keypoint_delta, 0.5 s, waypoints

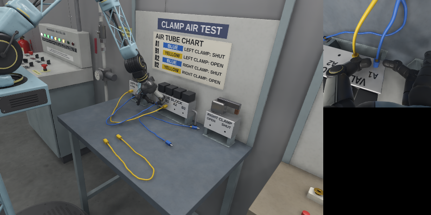R -6 503 1103, 43 88 21, -75 21 63, 27, tips 0 -26 157, 30 124 157, 0 24 160, -30 123 158. Camera 577, 2 43 90, 100 -5 0

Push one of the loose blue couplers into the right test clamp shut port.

R493477484502500493498500502t500498500i500499500m500502500r500502499
